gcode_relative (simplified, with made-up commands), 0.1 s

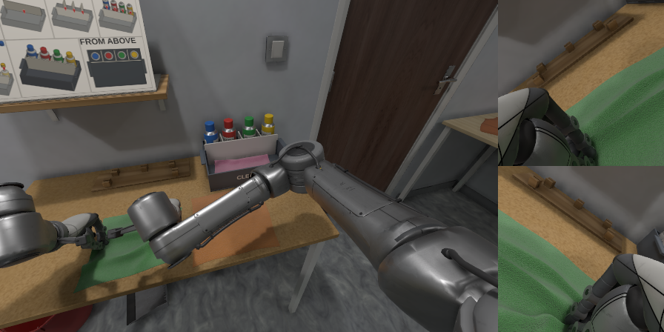R 542 116 22, 1 3 -100, 100 -2 1, 0, tips 17 43 133, 26 55 136, 6 60 133, -11 51 132. L 550 306 16, 2 -3 -100, -100 2 -2, 3, tips 18 -44 133, 25 -56 136, 6 -70 135, -11 -66 131. Base. Head -15 38. Camera 139 -20 546, 76 -21 -62, -26 -97 0

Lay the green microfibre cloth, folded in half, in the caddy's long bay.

T1 G91 G1 X-0.2 Y0.2 Z4.8
T2 G91 G1 X0.0 Y0.0 Z0.0 A0.0 B0.0 C0.0 S18.4
T2 M100 (index) -0.6 -1.2 -0.8
